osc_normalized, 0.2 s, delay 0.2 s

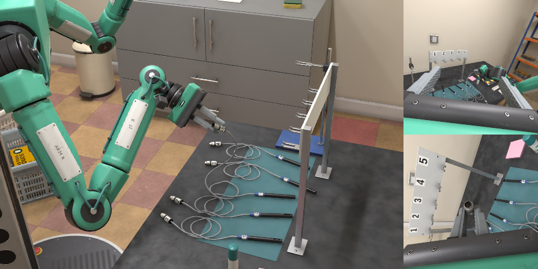R 554 -339 282, 69 -57 -45, -62 -15 -77, 15. L 520 132 529, 25 -97 -7, -97 -25 2, 110. Camera 272 -1490 1052, 17 81 -56, 97 -23 -4

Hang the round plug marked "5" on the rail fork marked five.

[0.054, -0.111, 0.091, -0.309, 0.156, 0.203, 1.00, 0.000, 0.000, 0.000, 0.000, 0.000, 0.000, -1.00]
